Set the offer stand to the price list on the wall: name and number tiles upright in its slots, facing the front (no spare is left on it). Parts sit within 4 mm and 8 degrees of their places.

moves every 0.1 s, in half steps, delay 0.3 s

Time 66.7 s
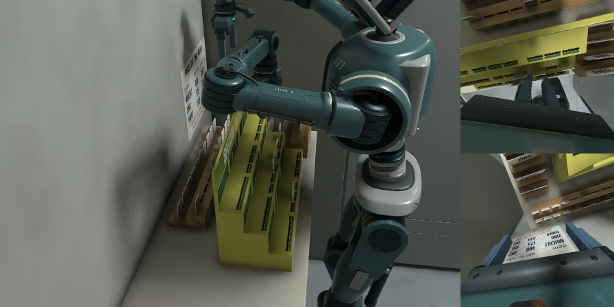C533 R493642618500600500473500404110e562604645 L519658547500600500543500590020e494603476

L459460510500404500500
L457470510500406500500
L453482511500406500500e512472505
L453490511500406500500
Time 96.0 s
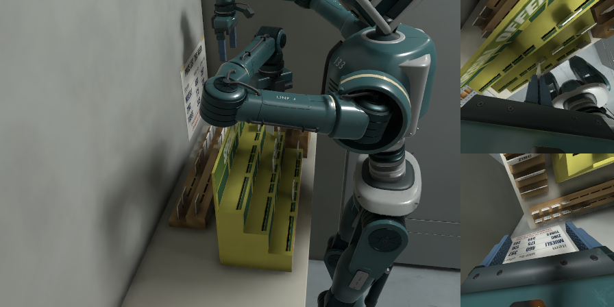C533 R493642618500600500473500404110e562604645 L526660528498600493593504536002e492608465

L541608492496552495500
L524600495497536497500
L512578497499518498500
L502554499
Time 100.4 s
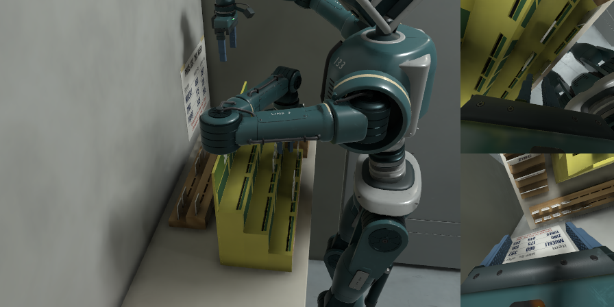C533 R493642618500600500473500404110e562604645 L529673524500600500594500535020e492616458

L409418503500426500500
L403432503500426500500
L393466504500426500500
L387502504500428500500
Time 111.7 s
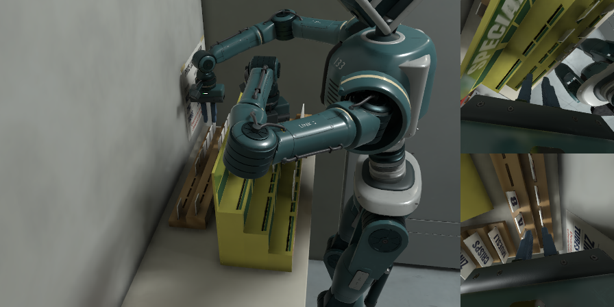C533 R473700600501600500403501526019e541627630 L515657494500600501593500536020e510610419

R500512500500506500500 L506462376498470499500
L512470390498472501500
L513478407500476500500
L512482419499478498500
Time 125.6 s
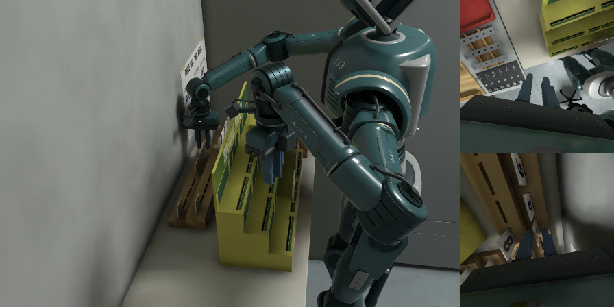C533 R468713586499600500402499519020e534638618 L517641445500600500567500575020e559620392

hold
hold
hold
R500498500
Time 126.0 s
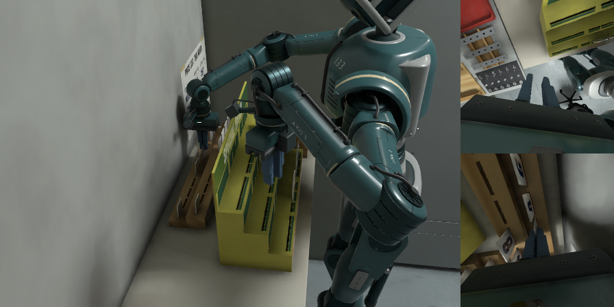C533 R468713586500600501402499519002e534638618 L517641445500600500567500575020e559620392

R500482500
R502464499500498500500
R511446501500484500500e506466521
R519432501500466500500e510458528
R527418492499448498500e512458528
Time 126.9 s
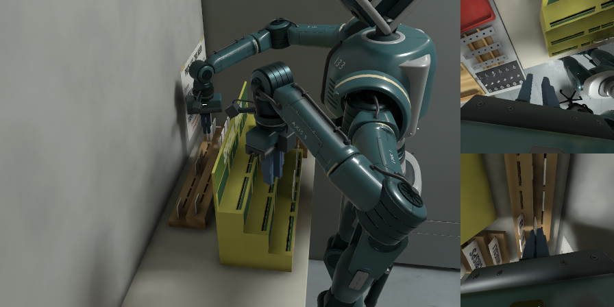C533 R474692585499600501402499481002e537627625 L517641445500600500567500575020e559621392

R521404444499430498500
R521404442499430498500
R520404440499430498500
R520406440500430500500e489452470
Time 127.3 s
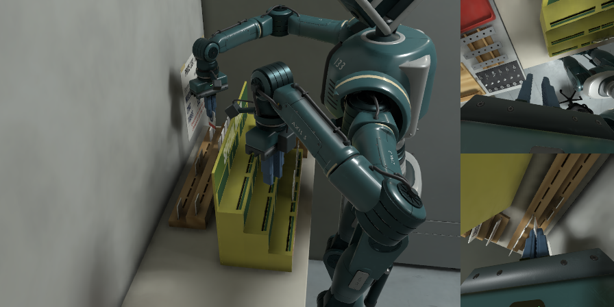C533 R479671573499600501426500433002e536617624 L517641445500600500567500575020e559621392

R522408440500430500500e487450462
R524410439499430498500e488456460
R528418438499430498500e491462461
R539430435498430501500e496456464
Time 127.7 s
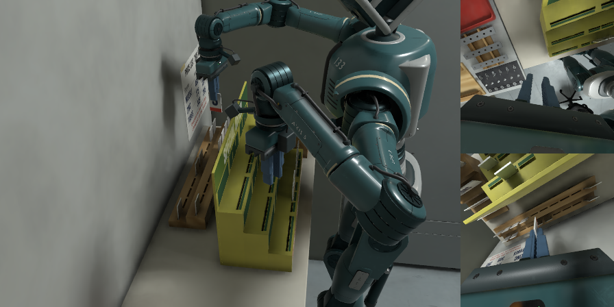C533 R484650560499600501471500404002e533607616 L517641445500600500567500575020e559620392

R553446431496432501500e502454470
R566470427496432501500e499474475
R575496422496430501500e493494475
R571532421494434502500
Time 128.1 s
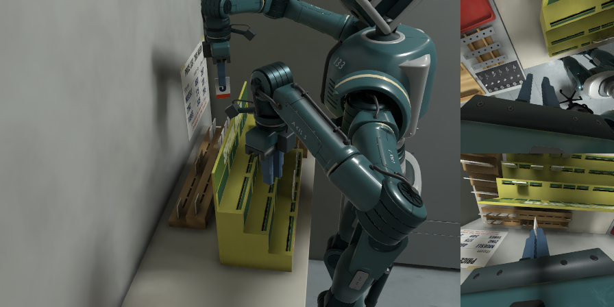C533 R493634545500600499524499403002e532597608 L517641445500600500567500575020e559620392

R562560420494438502500
R551586423494444502500
R538600429495450504500
R531608433495452504500
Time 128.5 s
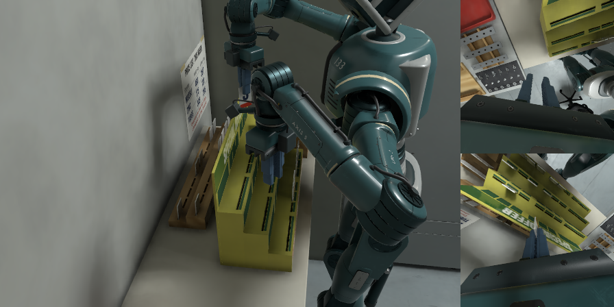C533 R509640528499600496569498427002e529600602 L517641445500600500567500575020e559621392

R528610438495452504500
R523606443495454506500
R520598453495458506500
R512576469497470503500
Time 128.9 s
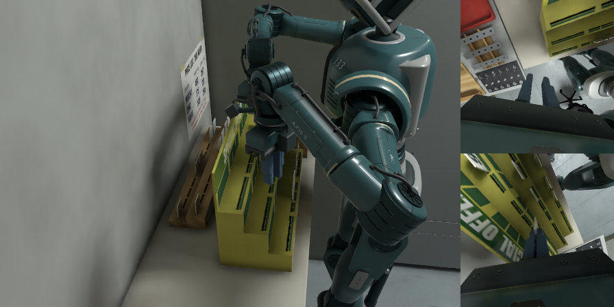C533 R516663513499600492591498458002e524613593 L517641445500600500567500575020e559621392

R504554486499484502500
R501530496
R502512499498498501500
hold
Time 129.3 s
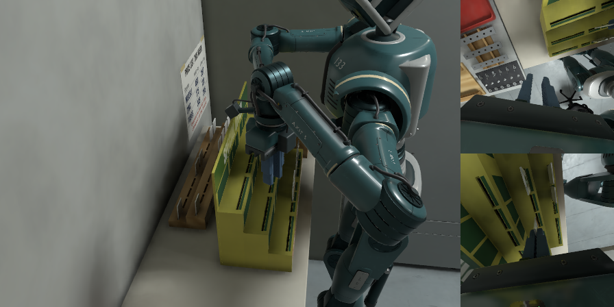C533 R519680505498599490598500481002e522623587 L517641445500600500567500574020e559621392

hold
R498500501
hold
hold
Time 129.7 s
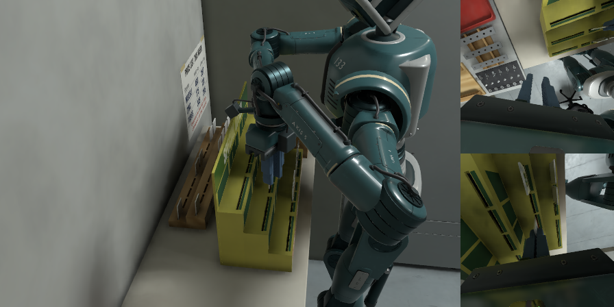C533 R519682505498599489598500482002e522624587 L517641445500600500567500575020e559621392

hold
R500502500
R502508499
R502512499501500502500
R502510499
R501506502
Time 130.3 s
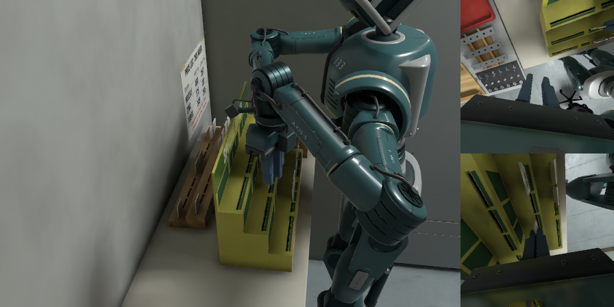C533 R519683505498599489598500482002e522625587 L517641445500600500567500575020e559621392

R501506502502500499500
R500508500504500499500
R499508498508500498500
R499508496510500497500
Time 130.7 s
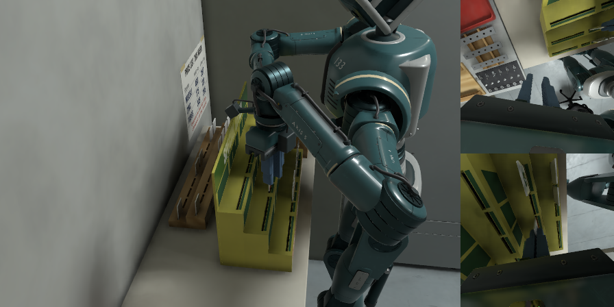C533 R519684505497599489598501482002e522625587 L517641445500600500567500575020e559621392

R499508496510500499500
R499508496510500499500
R499510496508500500500
R499510498
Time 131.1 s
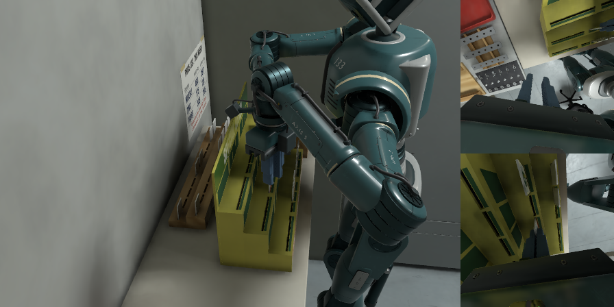C533 R519686505499600495598500482002e522625582 L517641445500600500567500575020e559621392

R500512500
hold
R498504501
R500500500
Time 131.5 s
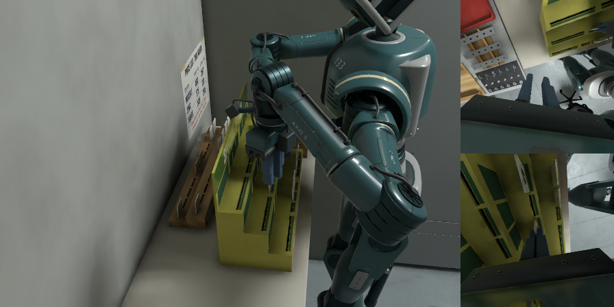C533 R519688504499600500598501482002e522626580 L517641445500600500567500575020e559621392

hold
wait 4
R498500501500500500518
hold
hold
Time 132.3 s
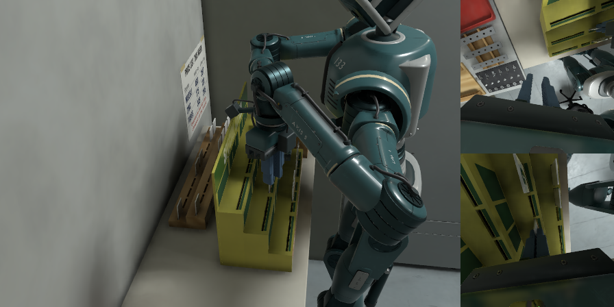C533 R519689504499600500598501482002e522626580 L517641445500600500567500575020e559621392

hold
R500486500
R500462500500502500500
R498440507500518500500
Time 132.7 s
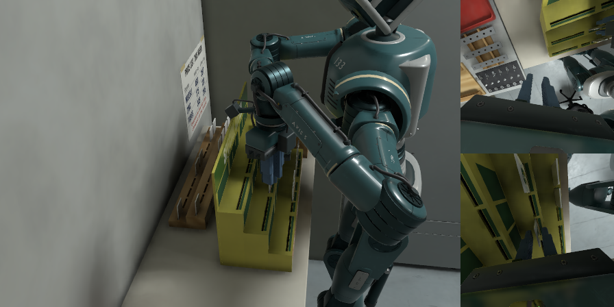C533 R519689504499600500598501482020e522626580 L517641445500600500567500575020e559621392

R492424521499546498500
R485416534499564498500
R479412542500570500500
R474414547500572500500e510448541
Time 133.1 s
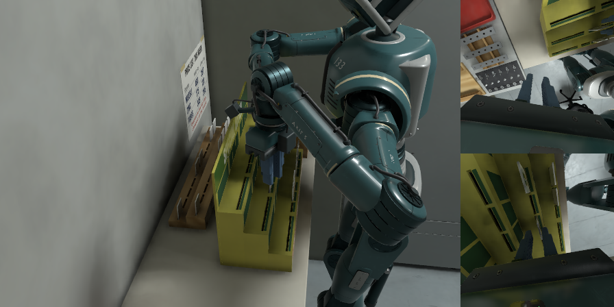C533 R519679506499600500596501472020e522620583 L517641445500600500567500575020e559621392

R471418550502572499500
R465420552501574498500
R461426553499574498500
R449440561500572500500
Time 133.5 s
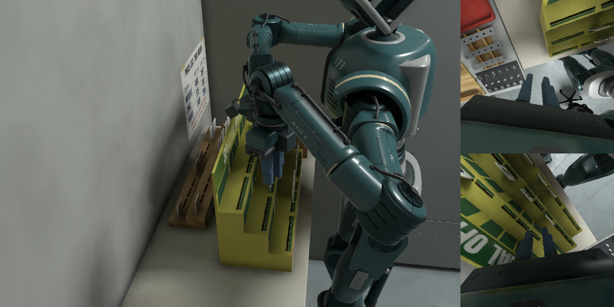C533 R513660515499600500567500426020e524609592 L517641445500600500567500575020e559621392

R432460567502572499500
R423488572502574499500
R421518573500574500500e509502533
R431548570500572500500
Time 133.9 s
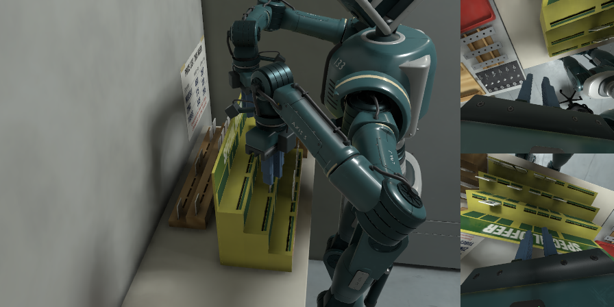C533 R503645528500600500518500402020e527603600 L517641445500600500567500575020e559621392

R444570564501572502500
R455584559501572502500
R459592560502572499500
R461598559502572499500
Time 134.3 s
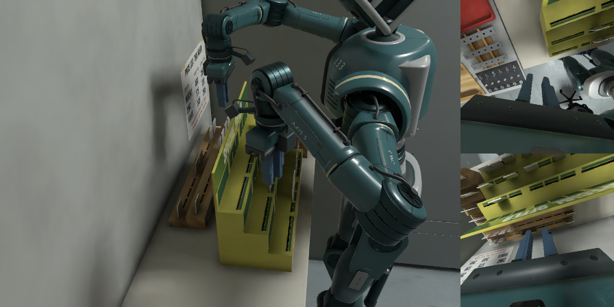C533 R487651544500600500462500408020e529607607 L517641445500600500567500575020e559621392

R465602558501572502500e504544522
R465602558501572502500e505542517
R464600556500574500500
R466600554500572500500
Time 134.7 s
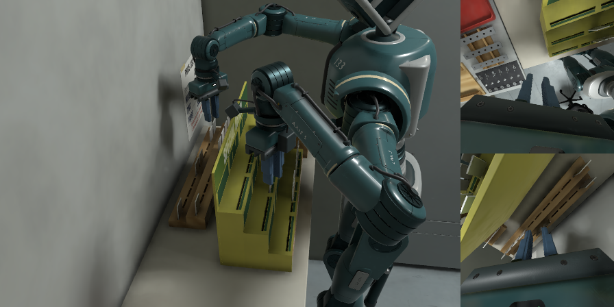C533 R478672557501600500419501442020e530617613 L517641445500600500567500575020e559621392

R466598549501570502500
R470586540501556502500
R478568523501534502500
R488544510501518502500
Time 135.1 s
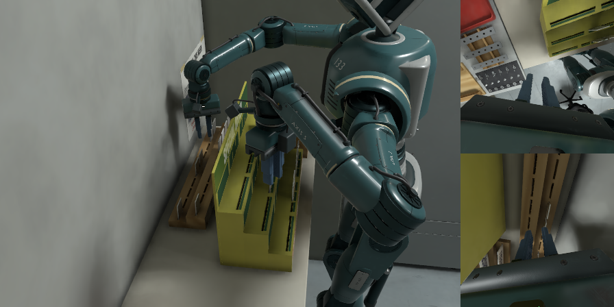C533 R470694569501600500400501494020e530629613 L517641445500600500567500575020e559621392

R495520504
R499506502500502500500
R500502500
hold
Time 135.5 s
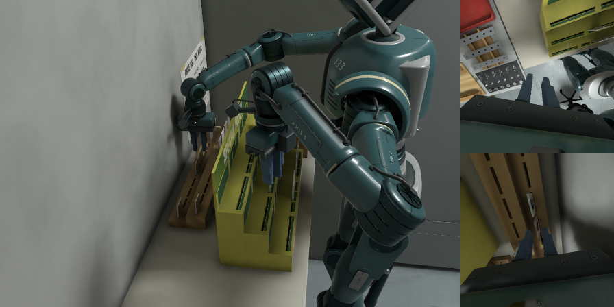C533 R466707574500600500402500518020e530635611 L517641445500600500567500575020e559621392

hold
R502512499
R502522499502500501500e498502494
R502522499
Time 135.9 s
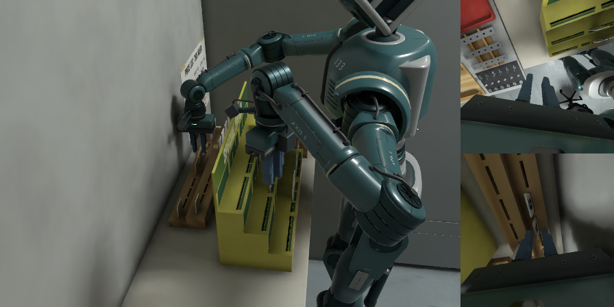C533 R466708574500600500402500519020e530635611 L517641445500600500567500575020e559621392

R500514500
R500512500
R500506500500500500480
hold
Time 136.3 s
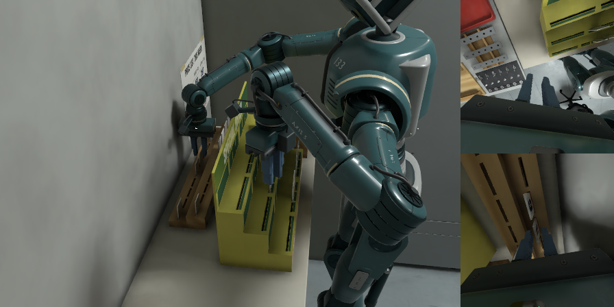C533 R466712574500600501402499519020e529636610 L517641445500600500567500575020e559621392

hold
hold
R500500500
hold
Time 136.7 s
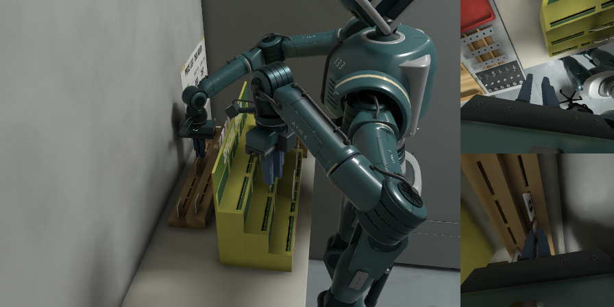C533 R466713574500600501402499519002e529637609 L517641445500600500567500575020e559621392

R500496500
R499482498
R502464499500496500500
R511446501500482500500
R520432503499466498500
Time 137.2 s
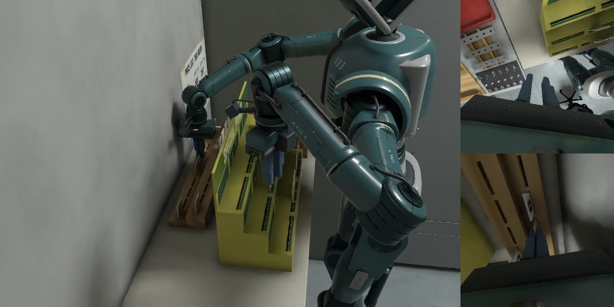C533 R466711574500600501402499519002e529636610 L517641445500600500567500575020e559621392

R526420497499448498500
R532414487499436498500e510450526
R530408475499432498500e507448519
R528404467499430498500e504448505
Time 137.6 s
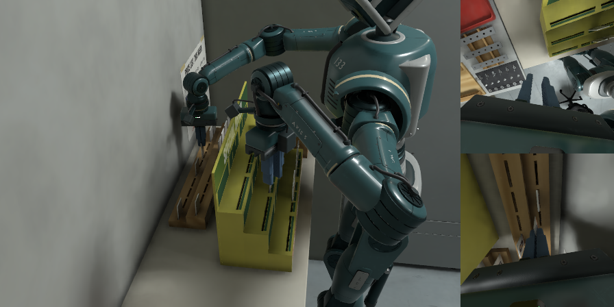C533 R470697574499600501400500494002e531629616 L517641445500600500567500574020e559621392

R525402464499430498500
R524404460499430498500
R523404456500430500500
R525404455500430500500
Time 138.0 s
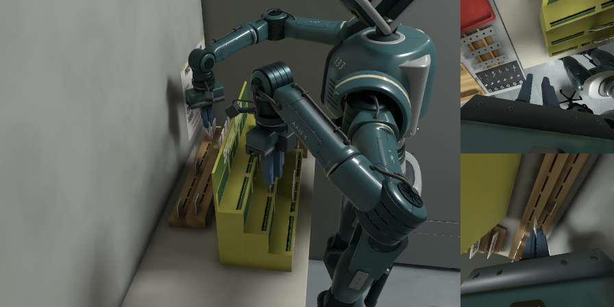C533 R476676567500600501417500444002e532617618 L517642445500600500567500575020e559621392

R525404455499430498500e498452478
R525406457499430498500e497452474
R527412457500430500500e499458475
R533420455500430500500
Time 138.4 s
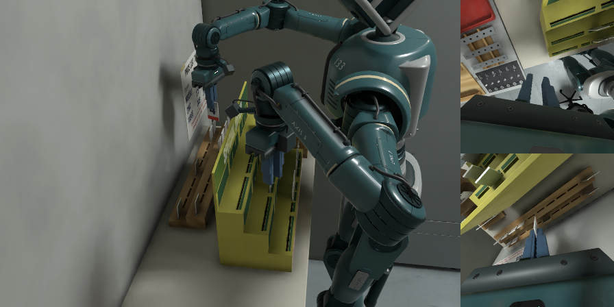C533 R482655557500600500458500409002e532607614 L517641445500600500567500575020e559621392

R542430450498430501500
R552444448496432501500e505464482
R565470444496430501500e507466488
R573494442496430501500e502486491
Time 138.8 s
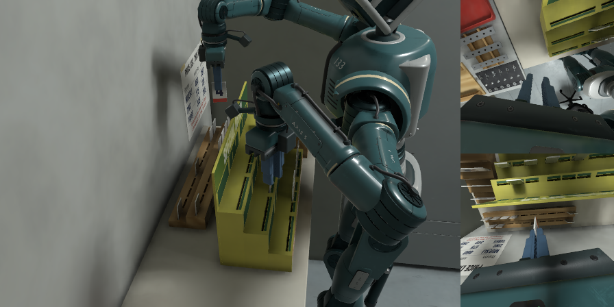C533 R489636547499600500511500401002e531599608 L517641445500600500567500575020e559621392

R574528439494432502500e491512490
R570558440494434502500
R562582440495436504500
R552600443495440504500
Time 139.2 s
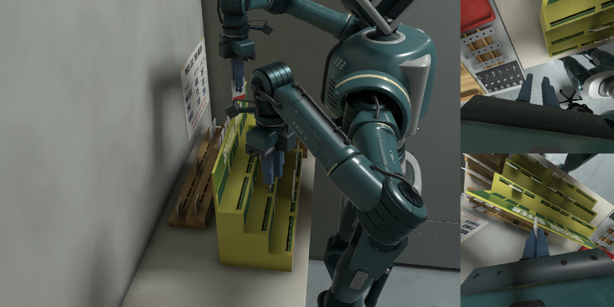C533 R505635534499600496560498420002e531596606 L517641445500600500567500575020e559620392

R543610448495442504500
R537614454495444506500
R527610465495454506500
R517604479497466503500
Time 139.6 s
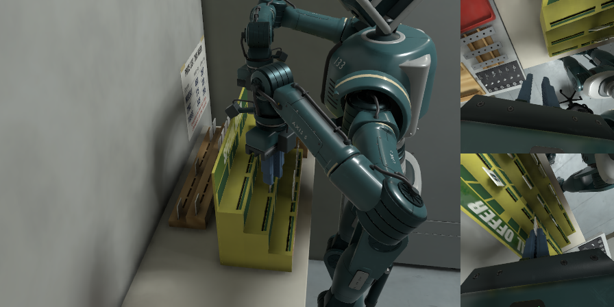C533 R517656522499600492590498457002e526609601 L517641445500600500567500575020e559620392

R508582491499482502500
R504554499
R500530500500500500500
R500514500
